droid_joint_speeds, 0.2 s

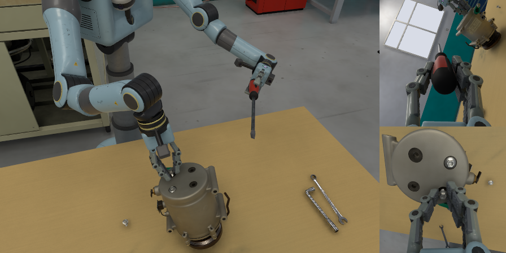R joints 39 37 79 36 -103 -143, 568 -497 222, 27 2 -96, -65 -73 -20, 14. L joints 55 -9 21 97 -78 -4, 638 -84 253, 11 -98 14, -22 -17 -96, 30. Torso joints 461. Camera 851 -938 824, -35 67 -65, 88 47 1

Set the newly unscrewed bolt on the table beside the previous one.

[0.00, 0.01, 0.03, 0.03, -0.01, -1.12, 0.90, 0.00, 0.00, 0.00, 0.00, 0.00, 0.00, 0.99, 0.000]
